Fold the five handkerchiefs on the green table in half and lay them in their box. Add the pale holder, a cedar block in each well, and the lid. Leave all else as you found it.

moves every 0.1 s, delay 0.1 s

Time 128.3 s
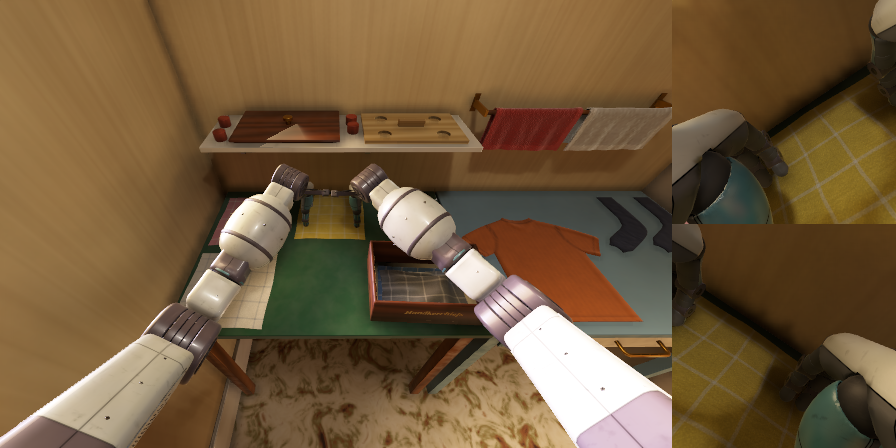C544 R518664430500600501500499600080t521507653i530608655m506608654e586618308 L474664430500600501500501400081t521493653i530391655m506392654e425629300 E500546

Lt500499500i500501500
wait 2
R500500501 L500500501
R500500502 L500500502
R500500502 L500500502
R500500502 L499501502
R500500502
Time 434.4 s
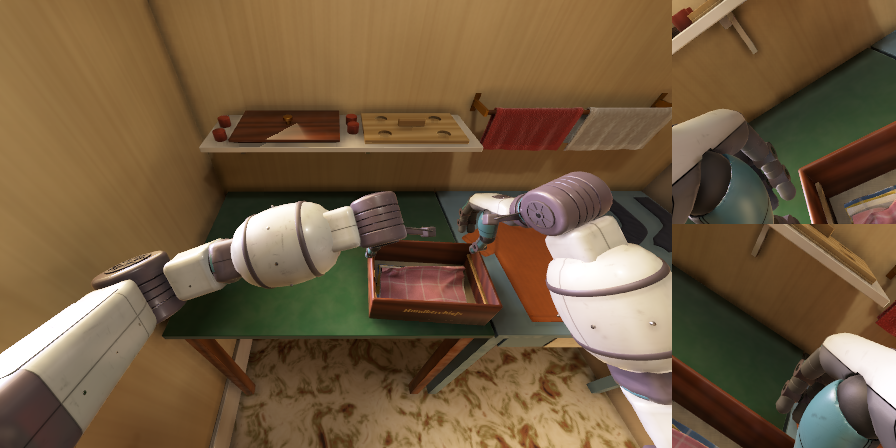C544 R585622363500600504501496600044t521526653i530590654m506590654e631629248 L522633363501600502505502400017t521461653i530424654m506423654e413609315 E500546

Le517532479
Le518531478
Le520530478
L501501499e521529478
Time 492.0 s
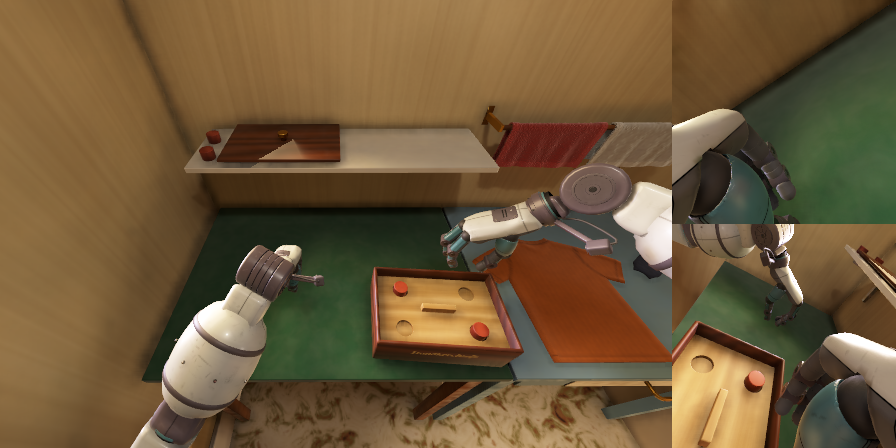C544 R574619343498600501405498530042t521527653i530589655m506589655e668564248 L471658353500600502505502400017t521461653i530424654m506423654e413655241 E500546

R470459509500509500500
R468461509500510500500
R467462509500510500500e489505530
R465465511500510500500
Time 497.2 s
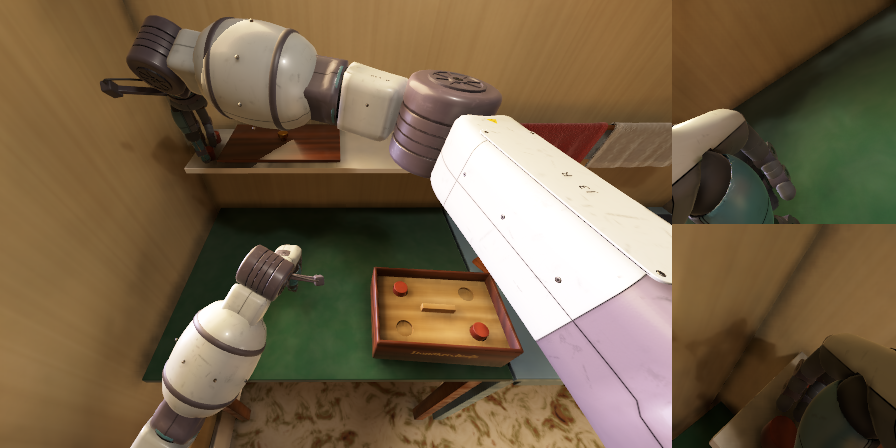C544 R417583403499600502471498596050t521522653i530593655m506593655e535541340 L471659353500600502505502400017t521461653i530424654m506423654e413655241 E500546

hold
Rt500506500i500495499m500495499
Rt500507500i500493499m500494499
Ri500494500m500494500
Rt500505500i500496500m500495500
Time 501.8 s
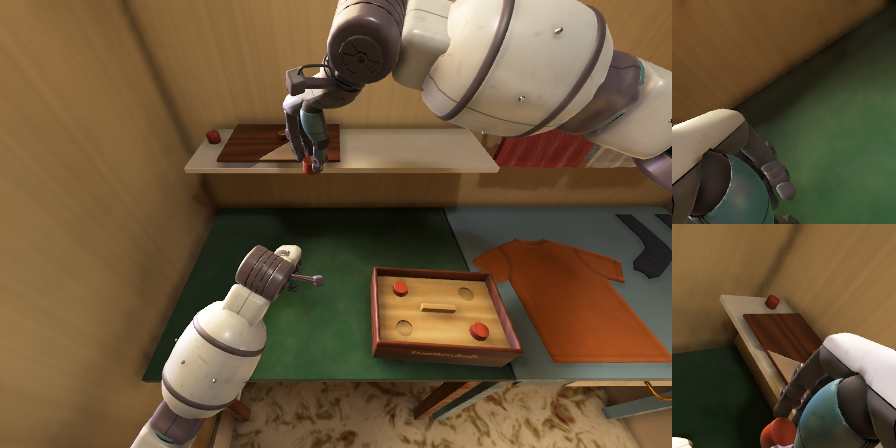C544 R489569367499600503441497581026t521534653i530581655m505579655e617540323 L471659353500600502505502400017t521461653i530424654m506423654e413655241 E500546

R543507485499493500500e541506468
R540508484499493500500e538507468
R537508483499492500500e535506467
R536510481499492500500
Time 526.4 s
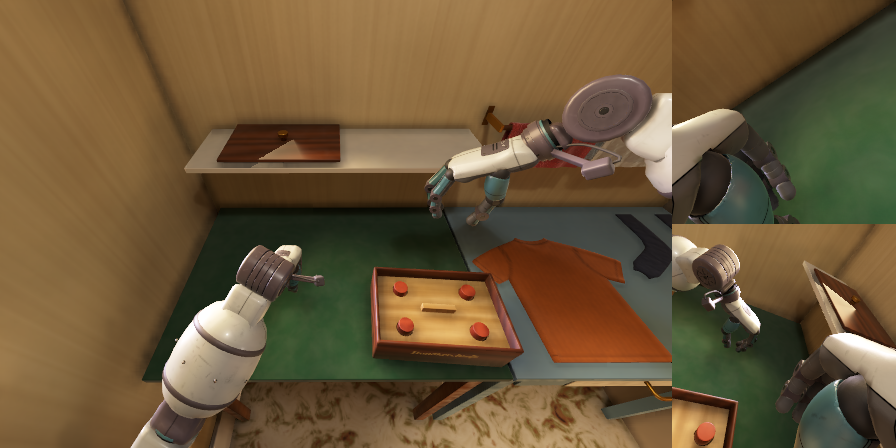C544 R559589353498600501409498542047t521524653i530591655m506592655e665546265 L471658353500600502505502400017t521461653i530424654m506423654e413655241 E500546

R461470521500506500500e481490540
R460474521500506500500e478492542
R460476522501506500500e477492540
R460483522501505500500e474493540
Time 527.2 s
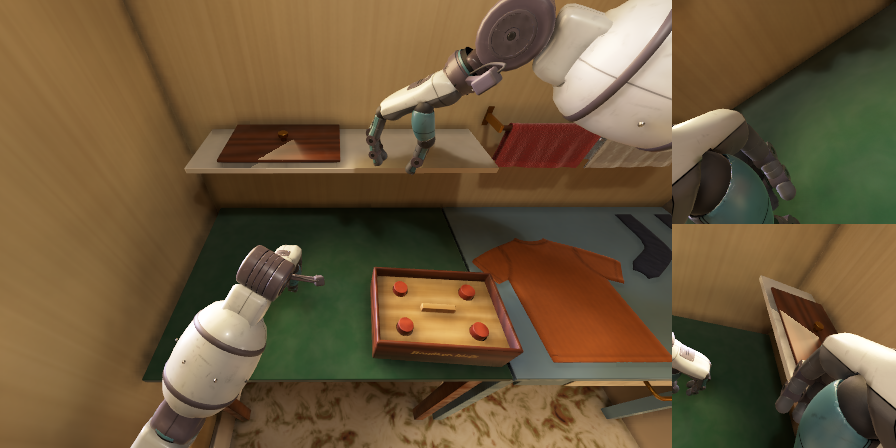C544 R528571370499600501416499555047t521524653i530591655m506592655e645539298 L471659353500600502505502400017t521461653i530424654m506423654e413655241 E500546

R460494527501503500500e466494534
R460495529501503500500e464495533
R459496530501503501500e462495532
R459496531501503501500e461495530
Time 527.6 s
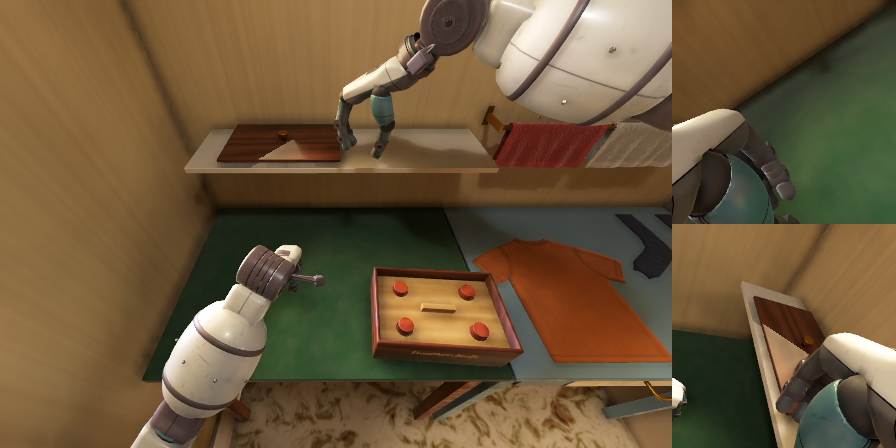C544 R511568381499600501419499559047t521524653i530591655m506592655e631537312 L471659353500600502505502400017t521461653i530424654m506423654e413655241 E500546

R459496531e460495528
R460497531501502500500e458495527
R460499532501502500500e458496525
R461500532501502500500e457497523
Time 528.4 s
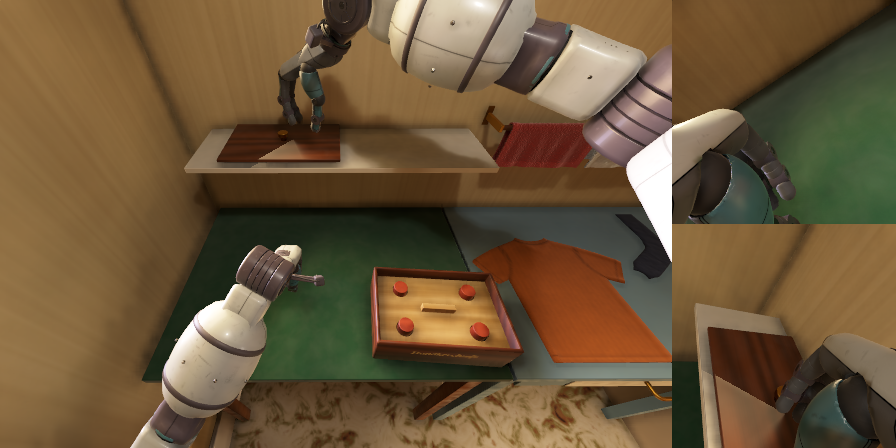C544 R479567406499600500423499563047t521524653i530591655m506592655e597533333 L471659353500600502505502400017t521461653i530424654m506423654e413655241 E500546

R469513528501501500500e462505512
R476511523
R483509517501501501500
R492504510
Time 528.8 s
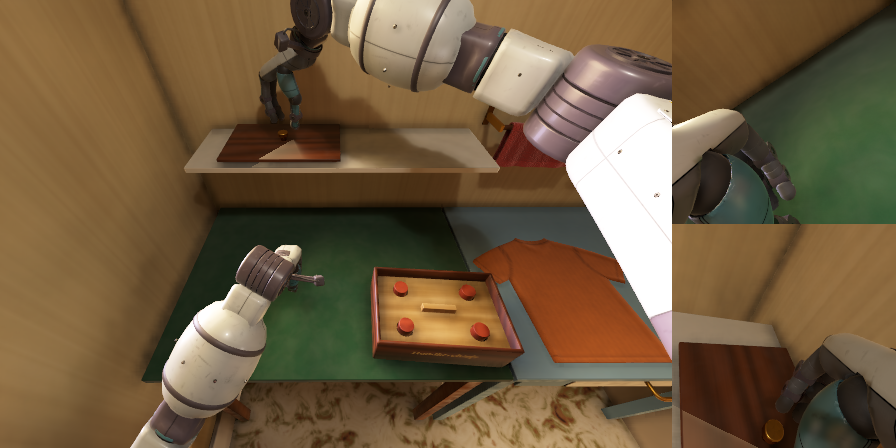C544 R466571417499600500424499565047t521524653i530591655m506592655e581534338 L471658353500600502505502400017t521461653i530424654m506423654e413655241 E500546

hold
R500501500501500500500
R500501500
hold
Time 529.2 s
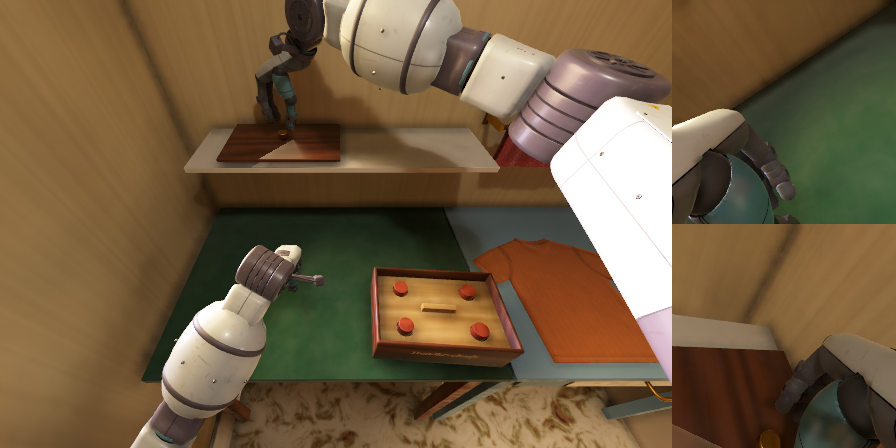C544 R464572420498600501424498565047t521524653i530591655m506592655e577535339 L471658353500600502505502400017t521461653i530424654m506423654e413655241 E500546

hold
R500505500
R501509499
R501513499
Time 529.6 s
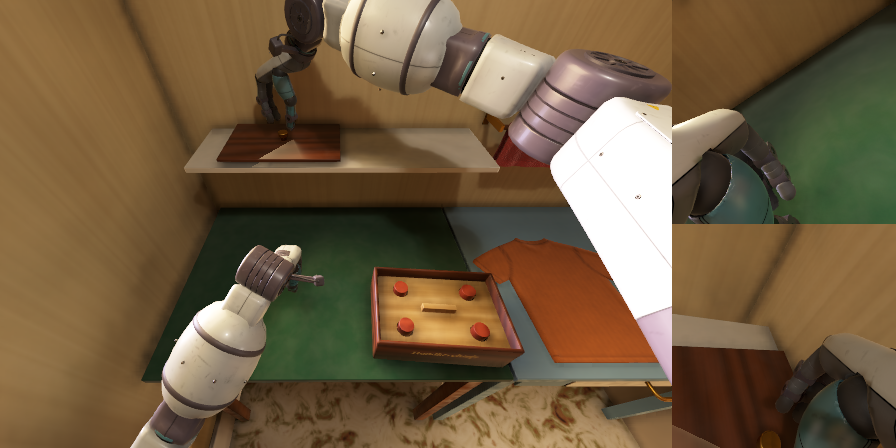C544 R464572420498600501424498565047t521524653i530591655m506592655e578535339 L471658353500600502505502400017t521461653i530424654m506423654e413655241 E500546

R501512500
R500511500
R500511500
R500512500
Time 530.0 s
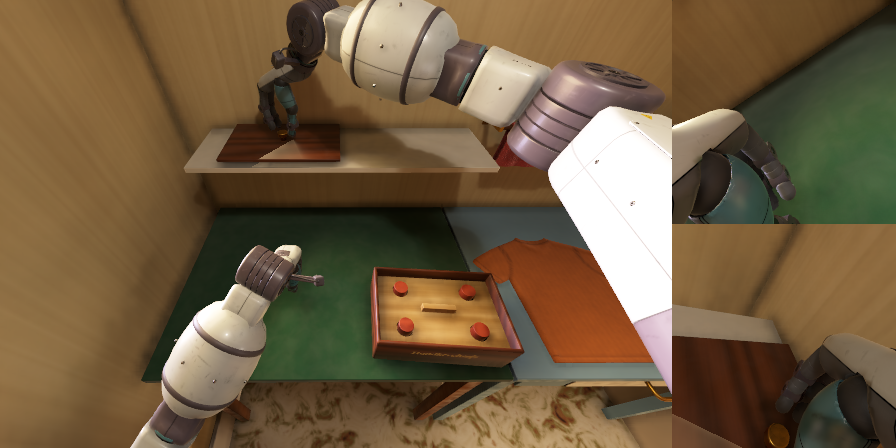C544 R464577420498600501424498565047t521524653i530591655m506592655e578538339 L471658353500600502505502400017t521461653i530424654m506423654e413655241 E500546

R500512500
R500507500
hold
hold
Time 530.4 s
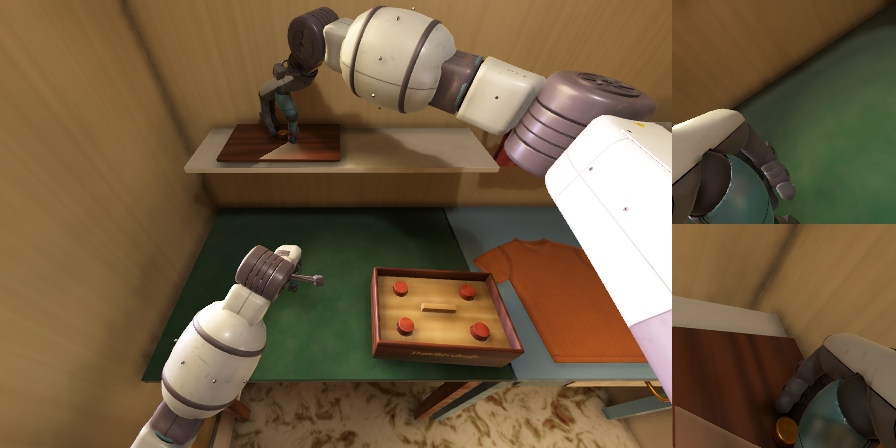C544 R464581420498600501424498565047t521524653i530591655m506592655e578541339 L471658353500600502505502400017t521461653i530424654m506423654e413655241 E500546

R500500500
hold
Rt500506500i500495500m500496500
Rt500507500i500493500m500494500
Rt500507500i500493500
Rt500505500i500493500m500494500
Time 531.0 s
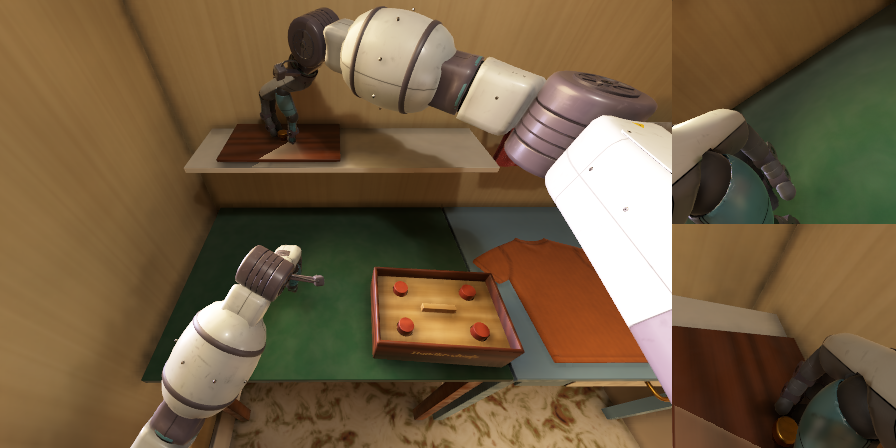C544 R464581420498600501424498565039t521528654i530587655m506588655e578541339 L471658353500600502505502400017t521461653i530424654m506423654e413655241 E500546

Rt500505500i500493500m500494500
Rt500505500i500493500m500494500
Rt500505500i500498500m500494500
Rt500505500i500499499m500494500
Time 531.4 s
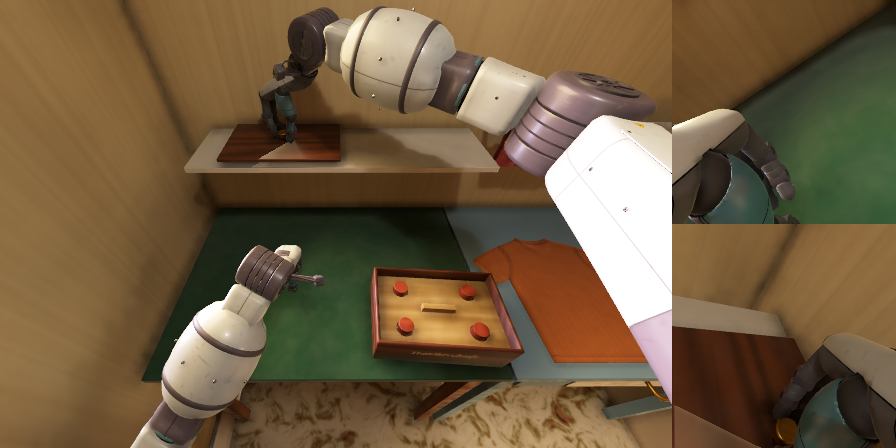C544 R464581420498600501424498565026t521534654i530580656m506581655e578541339 L471658353500600502505502400017t521461653i530424654m506423654e413655241 E500546

Rt500500499m500494500
Rt500502499i500496499m500499499
Rt501511497i500490498m500497498
Rt502519495i499486496m500495497
Rt502520495
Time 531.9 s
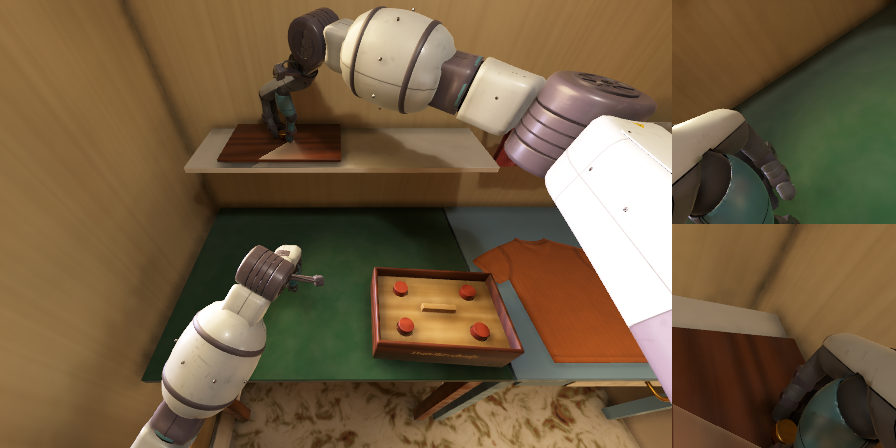C544 R464581420498600501424498565020t521537653i530577655m506576654e578541339 L471658353500600502505502400017t521461653i530424654m506423654e413655241 E500546

hold
hold
Ri500487496
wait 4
R500497500e500494500
R500494500
R500489499
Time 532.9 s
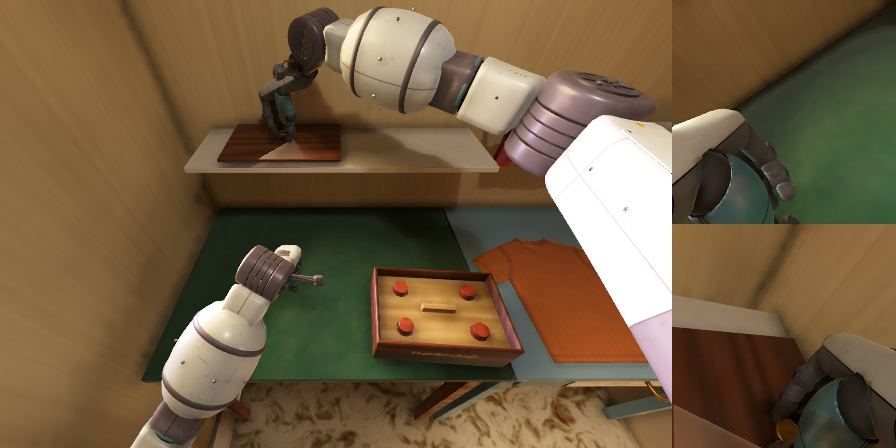C544 R464581420498600501424498565018t521538653i530577655m506576654e578540339 L471658353500600502505502400017t521461653i530424654m506423654e413655241 E500546

R500487498t502521493i499485495m500494497
R501485497t502523492i499484494m500493497
R502484496t503526491i499482494
R504485494
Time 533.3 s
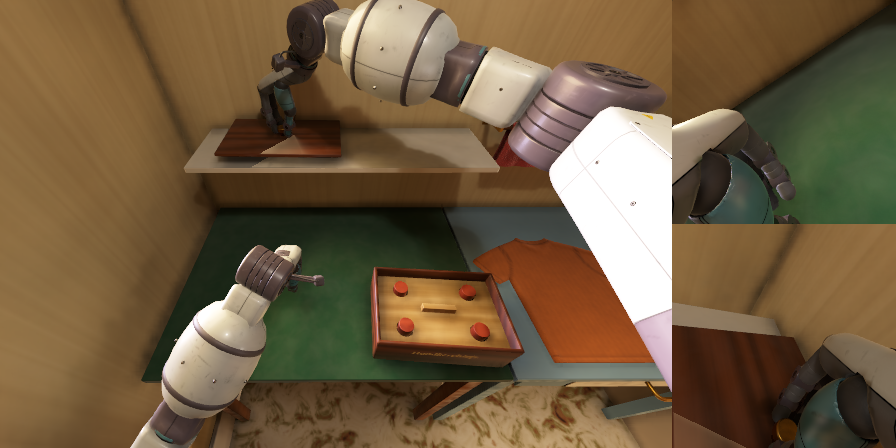C544 R464577419498600501424498565018t521538653i530577655m505576654e579538339 L471658353500600502505502400017t521461653i530424654m506423654e413655241 E500546

R504486493m501493497
R504490493
R503492494
hold
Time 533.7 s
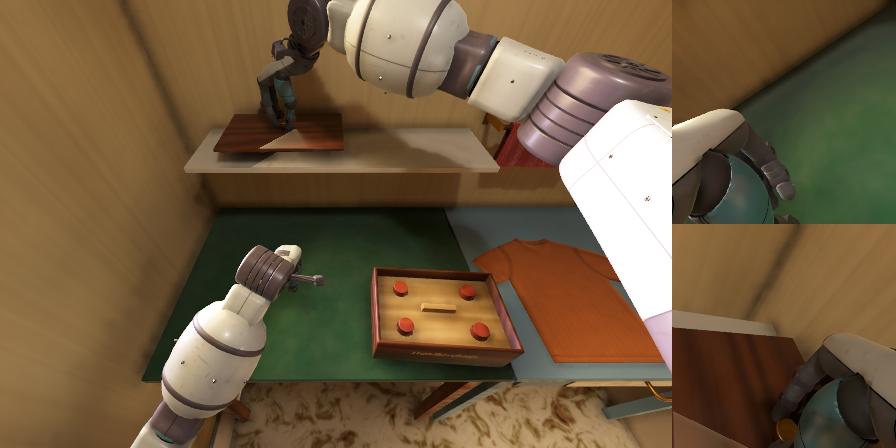C544 R466572417498600501424498565017t521539653i531577655m506576654e581536338 L471658353500600502505502400017t521461653i530424654m506423654e413655241 E500546

hold
hold
R505498496
R511497492
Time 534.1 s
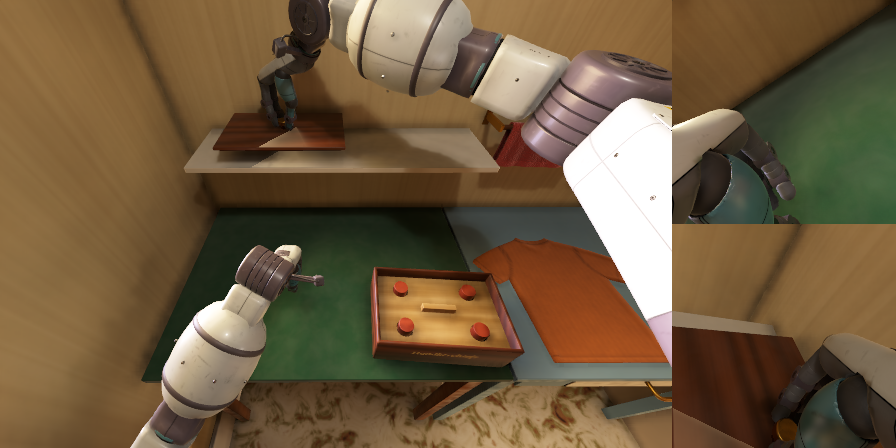C544 R466571416498600501424498565017t521539653i531577655m506576654e582535338 L471658353500600502505502400017t521461653i530424654m506423654e413655241 E500546

R519495487
R523495483e527496491
R526495480e531495489
R528494480
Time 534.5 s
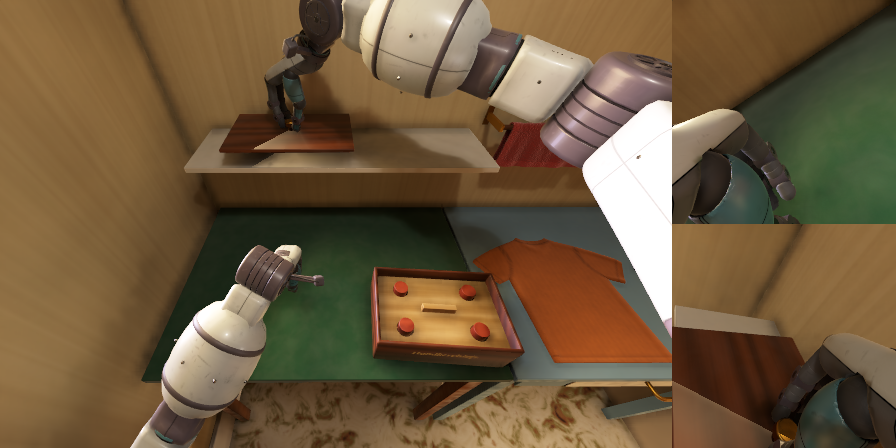C544 R472571412498600502424498565017t521539653i531577655m506576654e590535335 L471658353500600502505502400017t521461653i530424654m506423654e413655240 E500546

R529496479499501500500
R529495479
R529496479
R528497479e530498485
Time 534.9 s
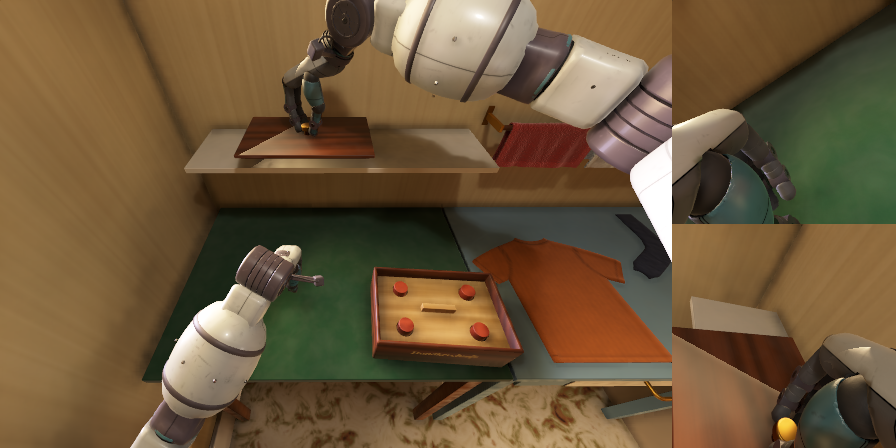C544 R484569404498600502425498566017t521539653i531577655m506576654e603535330 L471659353500600502505502400017t521461653i530424654m506423654e413655240 E500546

R528497479
R528497479
R529498479500501500500
R529499479
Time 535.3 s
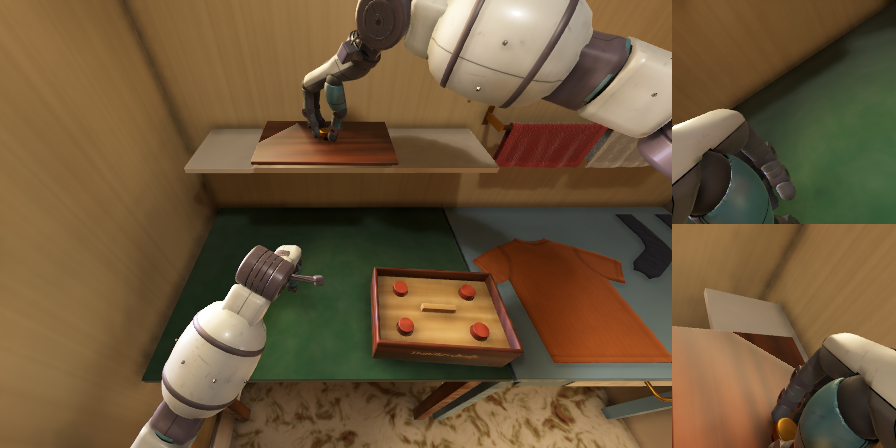C544 R495569395498600502425497566017t521539653i531577655m506576654e615535324 L471658353500600502505502400017t521461653i530424654m506423654e413655241 E500546

R530498479
R530499478e528498479
R530499478
R530500478499501499500
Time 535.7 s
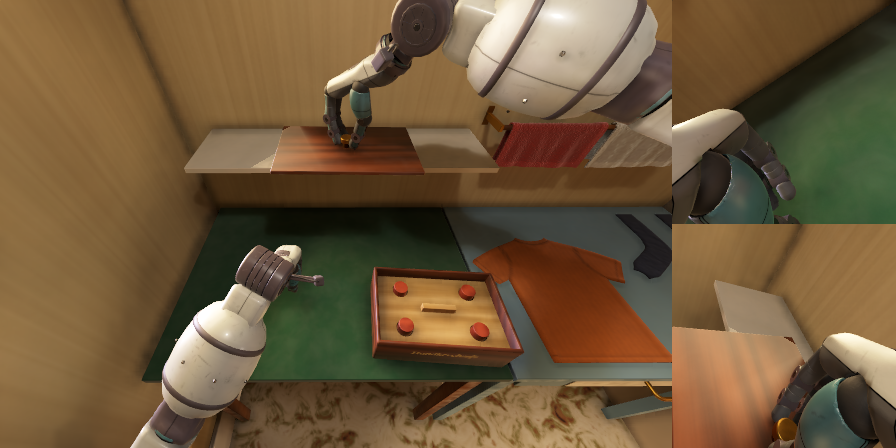C544 R507569386498600502425497566017t521539653i531577655m506576654e627536315 L471658353500600502505502400017t521461653i530424654m506423654e413655240 E500546

R530499478
R530501478
R530501478
R529501478e526502472
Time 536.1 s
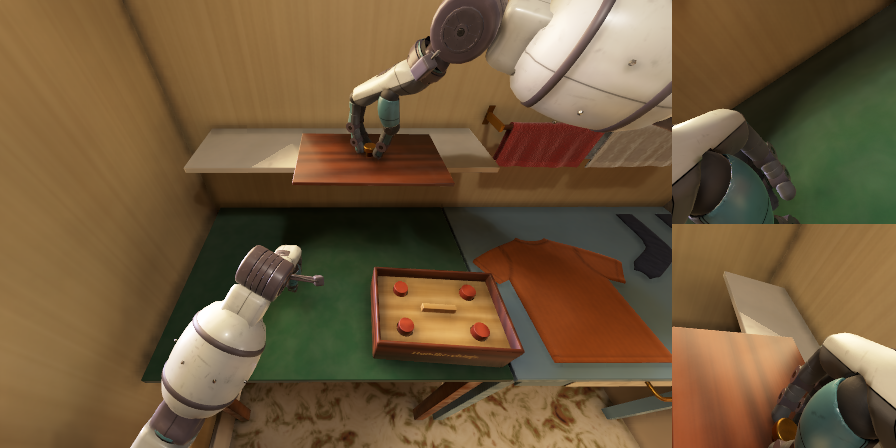C544 R519569378499600502426498567017t521539653i531577655m506576654e638537305 L471658353500600502505502400017t521461653i530424654m506423654e413655241 E500546

R528501478e525499471
R528501478499501500500
R527502478
R526502478
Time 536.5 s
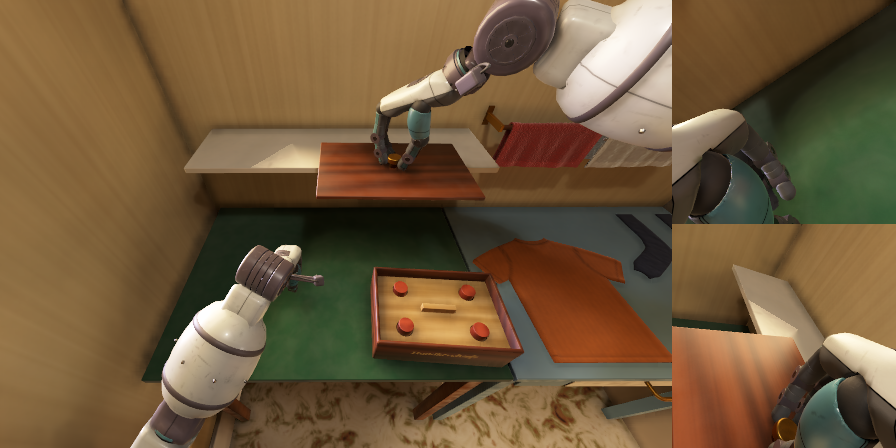C544 R531570369499600502426498567017t521539653i531577655m506576654e648537294 L471658353500600502505502400017t521461653i530424654m506423654e413655241 E500546

R524502478
R523502478500501500500
R521504478
R521507477
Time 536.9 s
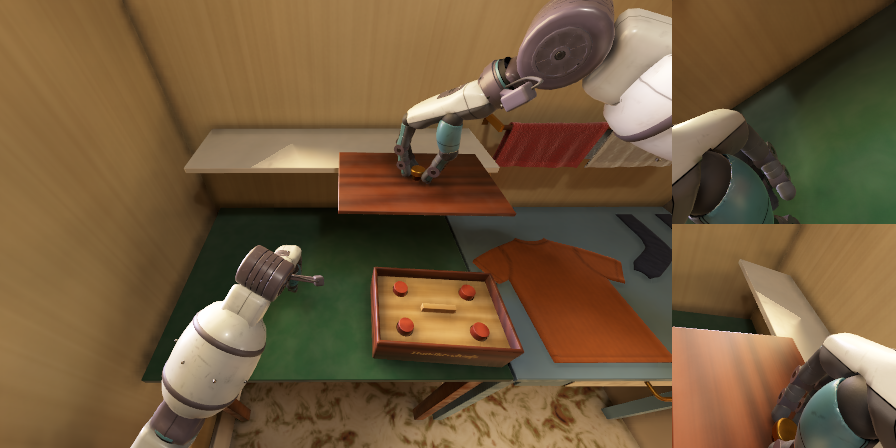C544 R541572360498600502427498568017t521539653i531577655m506576654e656539282 L471658353500600502505502400017t521461653i530424654m506423654e413655240 E500546

R520511476499501500500
R520514475
R519518475500502500500
R519521475
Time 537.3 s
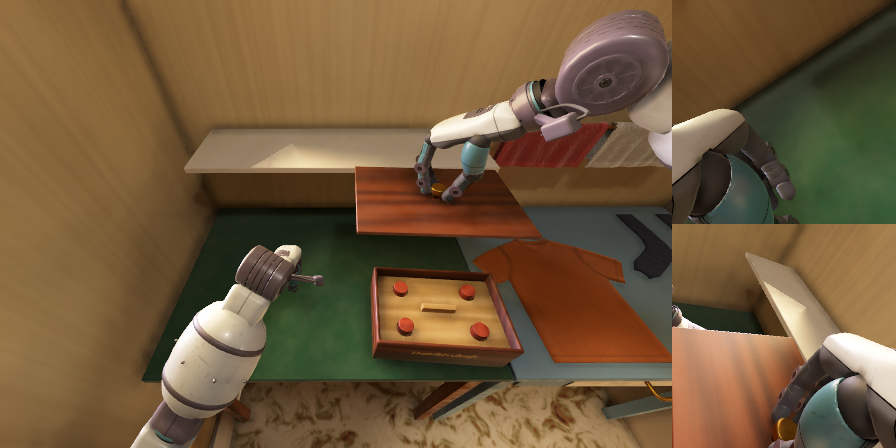C544 R549576350498600502428498569017t521539653i531577655m506576654e663541269 L471658353500600502505502400017t521461653i530424654m506423654e413655241 E500546

R517523475499501500500
R516525476499501500500
R514527479
R512527480500501500500
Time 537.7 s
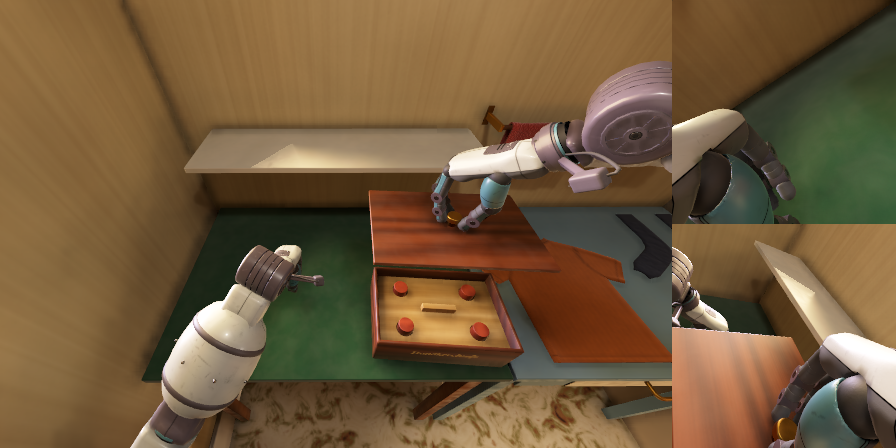C544 R556586341498600501429498571017t521539653i531577655m506576654e668543255 L471658353500600502505502400017t521461653i530424654m506423654e413655241 E500546

R509527482
R507527485
R506530486
R506531487
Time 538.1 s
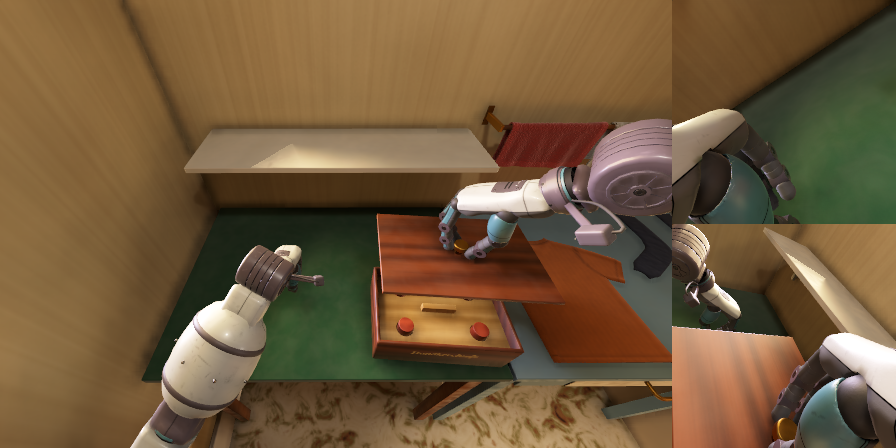C544 R561598334498600502430498571017t521539653i531577655m506576654e671544245 L471658353500600502505502400017t521461653i530424654m506423654e413655241 E500546

R505532488
R503533490
R502534494
R501534498
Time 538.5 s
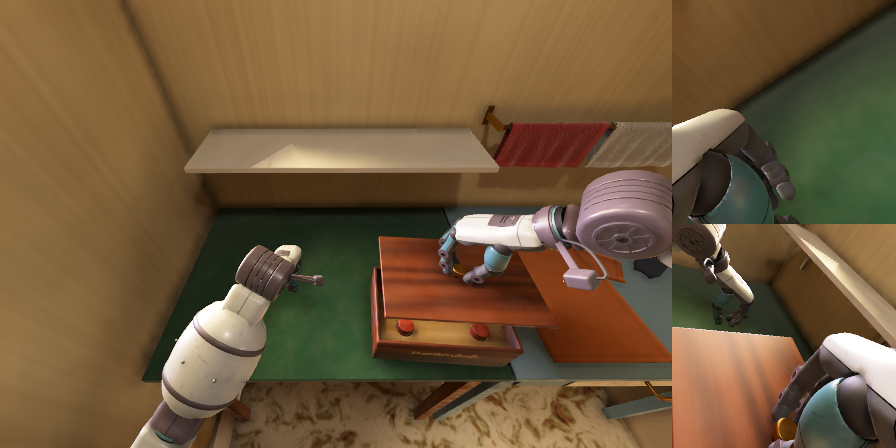C544 R563611329498600501430498571017t521539653i531577655m506576654e671546240 L471658353500600502505502400017t521461653i530424654m506423654e413655241 E500546

R500532500e499503506
R499529500
R500522500
R500517499
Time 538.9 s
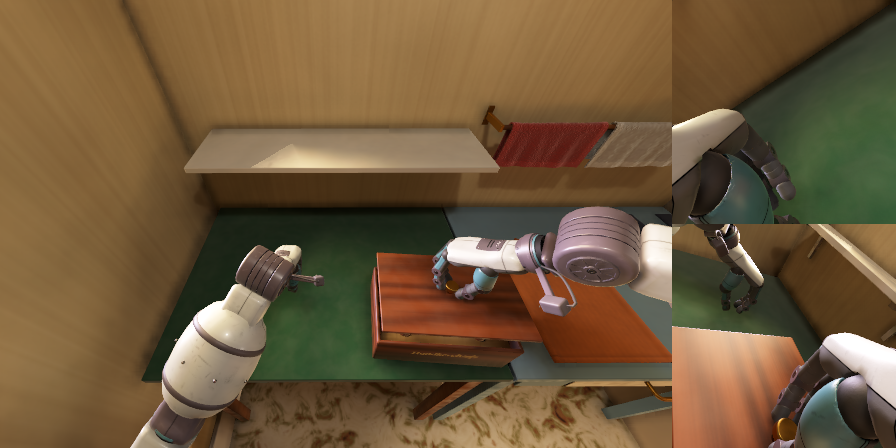C544 R563625328498600501430498571017t521539653i531577655m506576654e671547241 L471658353500600502505502400017t521461653i530424654m506423654e413655241 E500546

R500508499
hold
Rt504525491i498481493m501494498
hold
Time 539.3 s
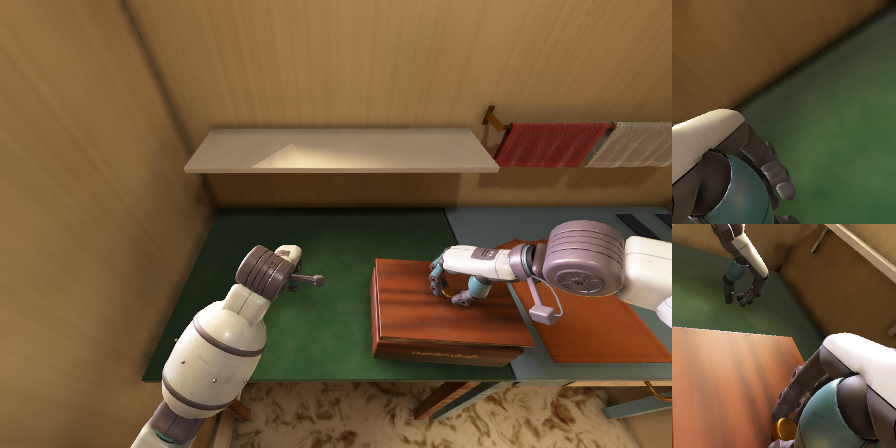C544 R563630328498600501430498571017t521539653i531577655m506576654e671549242 L471658353500600502505502400017t521461653i530424654m506423654e413655241 E500546

hold
R500501500
R499503500
R499504500
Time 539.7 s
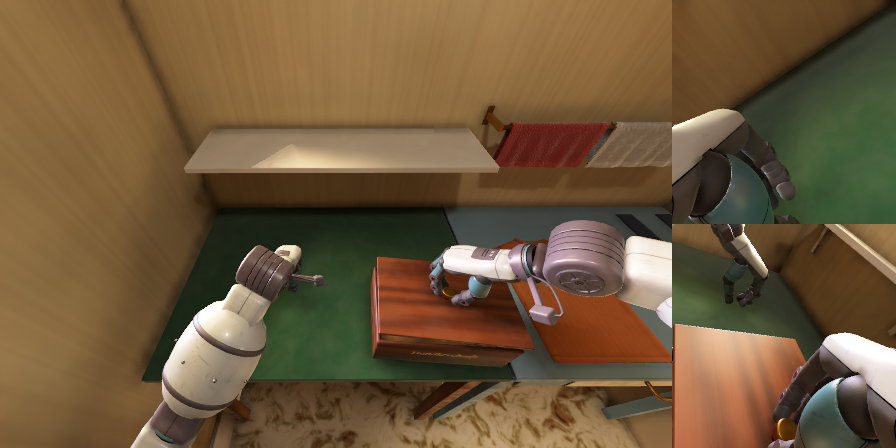C544 R563630328498600501430498571018t521539653i529578655m506576654e671549242 L471658353500600502505502400017t521461653i530424654m506423654e413655241 E500546

R499504500
R500504500
R499504500
R499504500
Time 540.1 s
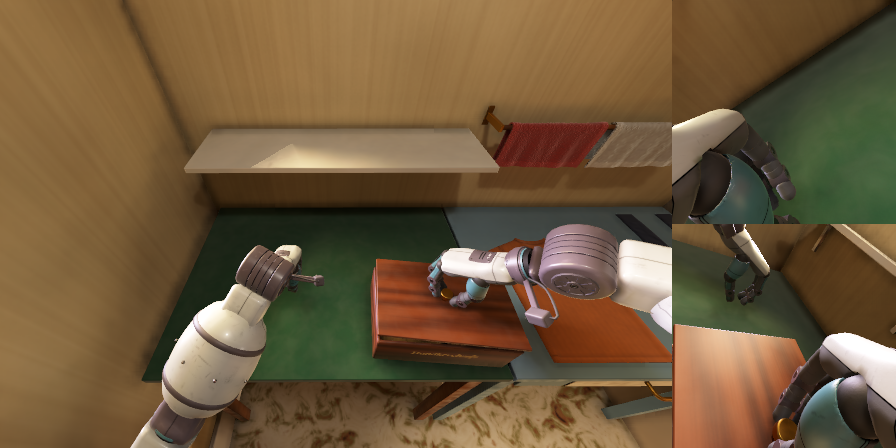C544 R563632328498600501430498571018t522539653i529578655m506576654e671549243 L471658353500600502505502400017t521461653i530424654m506423654e413655241 E500546

R499504500500501500500
R500502500
hold
hold
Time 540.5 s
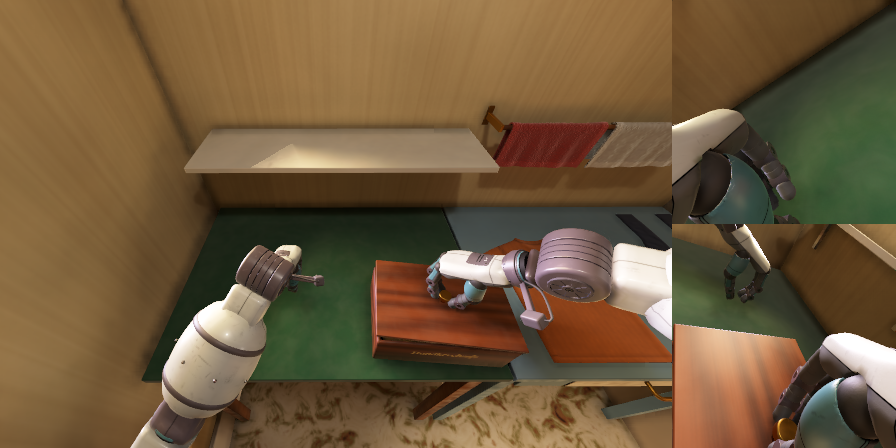C544 R562634328498600501431498572018t522539653i529578655m506576654e670550244 L471658353500600502505502400017t521461653i530424654m506423654e413655241 E500546

hold
R500499500500499500500
hold
R500499500501499500500
R500499500501499500500
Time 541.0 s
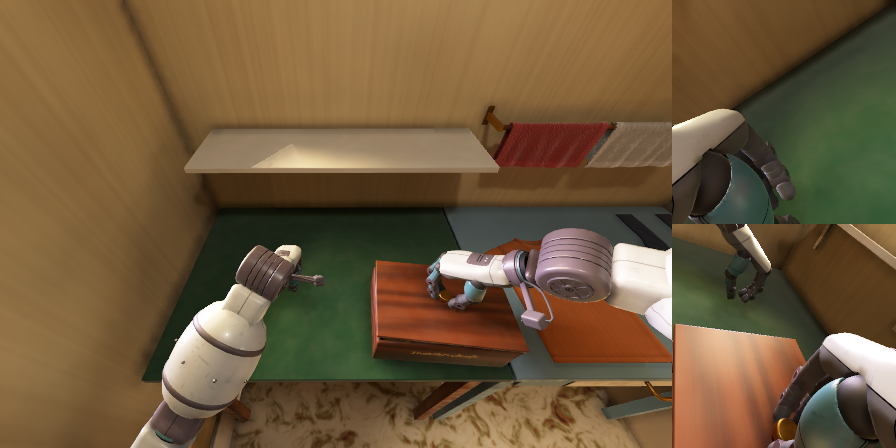C544 R562634328498600501430498571018t522538653i529578655m506576654e670550244 L471658353500600502505502400017t521461653i530424654m506423654e413655241 E500546

R500499499500498500500
R500499500500498500500t502525491i500481493
hold
R500499500
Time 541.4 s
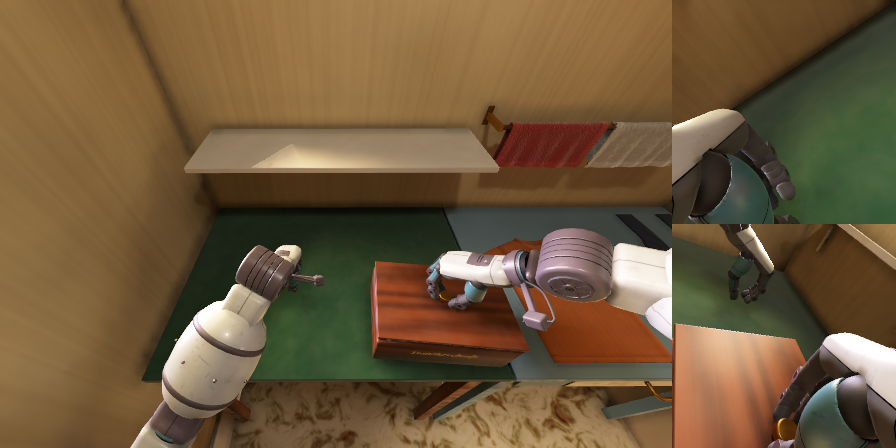C544 R562634328498600502428498570018t521539653i529578655m506576654e670550244 L471658353500600502505502400017t521461653i530424654m506423654e413655241 E500546

R500498499500499500500
hold
hold
R500499500
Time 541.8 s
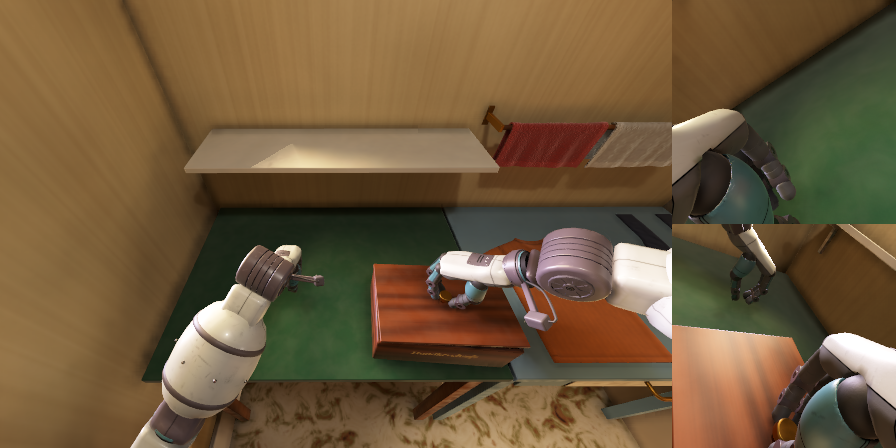C544 R562634328498600502428497569017t521539653i530577655m506576654e670550244 L471658353500600502505502400017t521461653i530424654m506423654e413655241 E500546

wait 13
R500499500
hold
R500499500501501500500
hold
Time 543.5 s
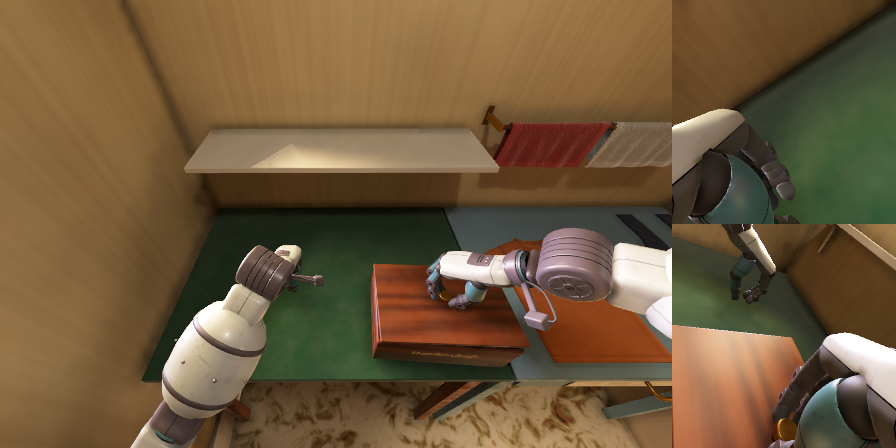C544 R563634328498600502428497569017t521539653i530577655m506576654e670550244 L471658353500600502505502400017t521461653i530424654m506423654e413655241 E500546

R500499500500501500500
hold
R500500500
R499500500500501500500
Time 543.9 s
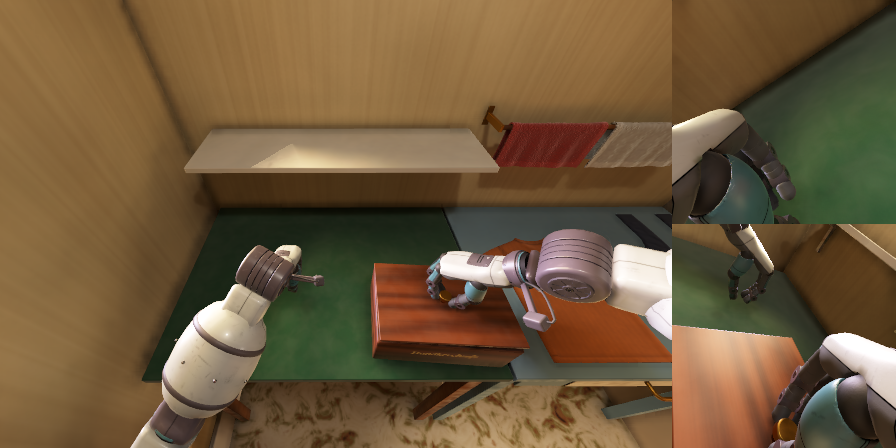C544 R563635328498600502429497570017t521539653i530577655m506576654e670550243 L471658353500600502505502400017t521461653i530424654m506423654e413655241 E500546

hold
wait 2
R500499500
R500500500500501500500
hold
